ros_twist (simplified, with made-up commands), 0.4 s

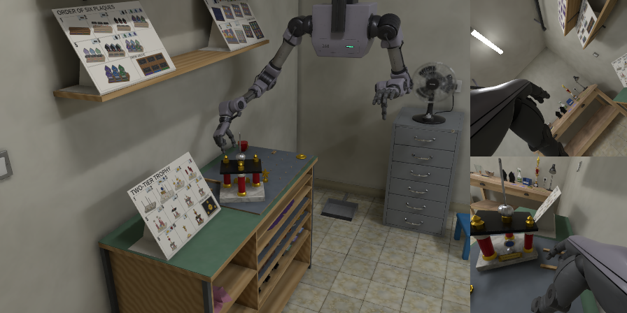R 472 -440 162, 6 37 -93, 97 -23 -2, 52, tips 15 2 124, 25 92 127, 5 44 74, -11 40 66, -27 38 59. L 421 286 427, 76 4 -65, -65 20 -74, 96, tips 15 12 123, 26 -105 124, 5 -106 125, -16 -106 122, -40 -102 103. Base. Camera 2275 594 975, -81 -45 -38, -47 88 -4

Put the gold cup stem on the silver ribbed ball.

right_twist: {linear: {x: -0.114, y: -0.112, z: -0.134}, angular: {x: -0.10, y: 0.03, z: -0.13}}
right_gripper: {position: 0.030}
right_thumb: {thumb_x: 0.001, thumb_y: 0.036, thumb_z: -0.033}
right_index: {index_x: -0.002, index_y: -0.025, index_z: -0.028}
right_middle: {middle_x: 0.000, middle_y: 0.000, middle_z: 0.000}
right_ring: {ring_x: 0.000, ring_y: 0.000, ring_z: 0.000}
right_little: {little_x: 0.000, little_y: 0.000, little_z: 0.000}
left_twist: {linear: {x: 0.000, y: 0.000, z: 0.000}, angular: {x: 0.00, y: 0.00, z: 0.00}}
left_gripper: {position: 0.096}
left_thumb: {thumb_x: 0.000, thumb_y: 0.000, thumb_z: 0.000}
left_index: {index_x: 0.000, index_y: 0.000, index_z: 0.000}
left_middle: {middle_x: 0.000, middle_y: 0.000, middle_z: 0.000}
left_ring: {ring_x: 0.000, ring_y: 0.000, ring_z: 0.000}
left_little: {little_x: 0.000, little_y: 0.000, little_z: 0.000}
cmd_vel: {linear: {x: 0.000, y: 0.000}, angular: {z: 0.000}}
